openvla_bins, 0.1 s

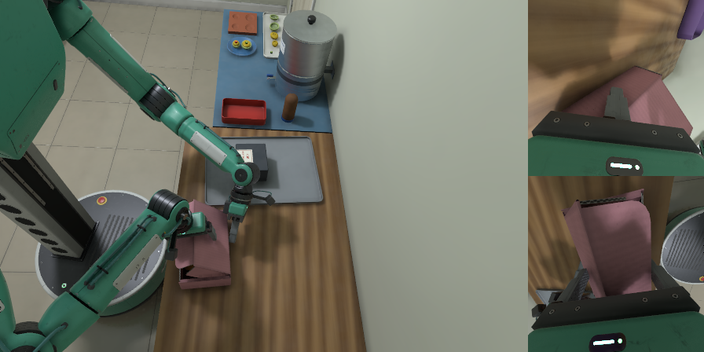R -197 180 957, 12 51 85, -99 16 4, 98. L -98 195 1047, -21 96 16, -7 15 -99, 0. Base. Camera 1043, 9 -54 -84

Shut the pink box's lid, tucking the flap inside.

129 130 130 129 134 124 204 128 128 128 128 128 128 0 128 128 128
